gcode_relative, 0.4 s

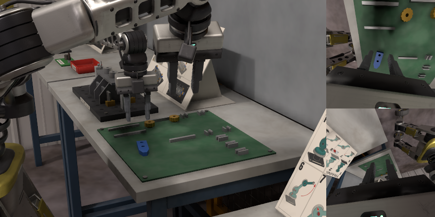R 399 -279 1128, -4 40 -92, -100 -8 1, 30. L 324 218 905, 0 0 -100, 99 11 0, 43. Base. Camera 294 -1198 1395, 7 95 -32, 100 -8 -4

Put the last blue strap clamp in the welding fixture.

T2 G91 G1 X7.5 Y-54.3 Z-26.4 A0.1 B0.0 C-1.7 S42.8
